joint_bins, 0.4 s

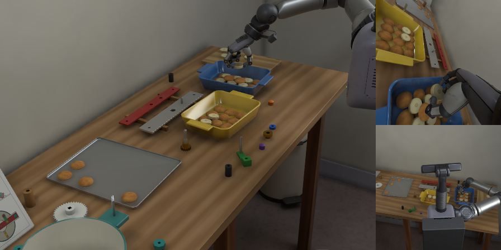R joints 124 74 54 118 -96 -48 20, 484 -206 92, -1 -1 -100, 91 42 -1, 17, tips 13 18 90, 14 59 91, 6 36 59, -8 34 53. Torso joints 747. Base. Camera 131 1431 822, 27 -83 -49, -95 -30 -3

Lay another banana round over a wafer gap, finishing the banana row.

118 66 136 126 104 131 200 50 128 128 128 128 128 128 128 128 128 128 128 128 128 128 128 128
